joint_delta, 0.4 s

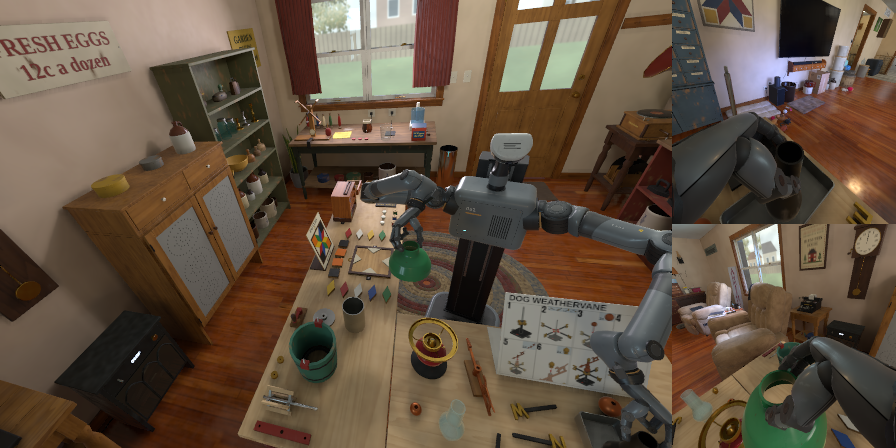R joints 31 85 13 133 -109 94 -72, 467 -211 411, 50 43 -75, 66 -75 1, 50, tips 17 13 123, 27 79 125, 6 78 124, -14 42 57. L joints 73 85 -84 91 -135 59 -39, 665 448 162, 64 -7 -77, -11 -99 0, 34, tips 18 -20 124, 26 -70 125, 6 -70 125, -14 -42 56. Torso joints 619. Base. Camera 1200 1 1074, -66 -46 -59, -50 86 -11

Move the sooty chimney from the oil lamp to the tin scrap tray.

R500500502500501501500485t503525495i499486498m500488497r500499500 L499500499501500500500509t499505500i501494500m500493500r500501502 B500500500
